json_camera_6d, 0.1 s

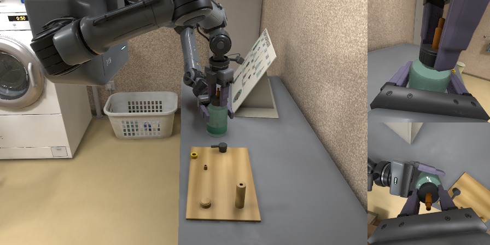R 121 -80 1156, 2 86 50, 65 37 -66, 46. L 127 -24 1167, 23 54 -81, -97 13 -19, 79. Base. Camera 1454, -2 -86 -51
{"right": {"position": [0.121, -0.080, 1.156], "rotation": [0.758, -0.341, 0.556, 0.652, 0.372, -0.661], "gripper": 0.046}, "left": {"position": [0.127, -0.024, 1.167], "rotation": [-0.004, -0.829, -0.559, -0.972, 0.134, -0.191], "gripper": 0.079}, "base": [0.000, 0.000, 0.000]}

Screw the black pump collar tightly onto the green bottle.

{"right": {"position": [0.122, -0.080, 1.157], "rotation": [0.860, -0.271, 0.432, 0.510, 0.426, -0.747], "gripper": 0.037}, "left": {"position": [0.128, -0.024, 1.166], "rotation": [-0.005, -0.829, -0.560, -0.973, 0.134, -0.190], "gripper": 0.069}, "base": [0.000, 0.000, 0.000]}
